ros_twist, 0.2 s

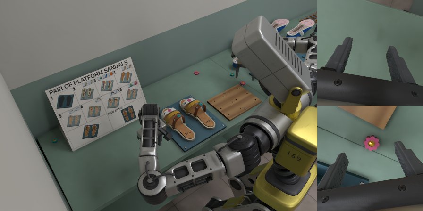R 389 -434 54, 0 0 -100, 89 46 0, 76. L 400 280 100, 0 0 -100, 18 98 0, 56. Base. Camera -143 780 1060, 51 -51 -70, -72 -69 -3

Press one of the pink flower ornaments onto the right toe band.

right_twist: {linear: {x: 0.002, y: 0.001, z: -0.018}, angular: {x: 0.00, y: 0.00, z: 0.00}}
right_gripper: {position: 0.076}
left_twist: {linear: {x: 0.000, y: 0.000, z: 0.000}, angular: {x: 0.00, y: 0.00, z: 0.00}}
left_gripper: {position: 0.056}
cmd_vel: {linear: {x: 0.000, y: 0.000}, angular: {z: 0.00}}
